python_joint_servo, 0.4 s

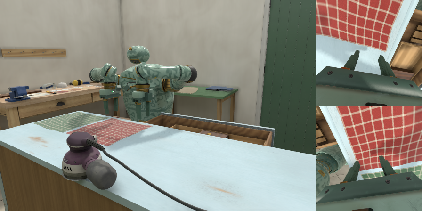R joints 121 -8 -91 53 -117 119 -61, 581 65 208, 0 0 -100, 99 -13 0, 58. L joints 129 42 -104 79 -113 114 -101, 613 289 211, 1 0 -100, -99 14 -1, 56. Torso joints 174. Base. Camera 1465 807 486, -87 -45 -22, -45 89 -2
right.servo_j([2.112, -0.133, -1.588, 0.930, -2.045, 2.073, -1.067])
right.gripper.move(0.058)
left.servo_j([2.246, 0.738, -1.817, 1.375, -1.967, 1.994, -1.760])
left.gripper.move(0.056)
torso.move(0.174)
base.move(0.000, 0.000, 0.000)

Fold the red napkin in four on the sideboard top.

right.servo_j([2.112, -0.134, -1.588, 0.930, -2.045, 2.073, -1.066])
left.servo_j([2.247, 0.739, -1.817, 1.377, -1.967, 1.994, -1.760])
base.move(0.032, -0.020, 0.006)
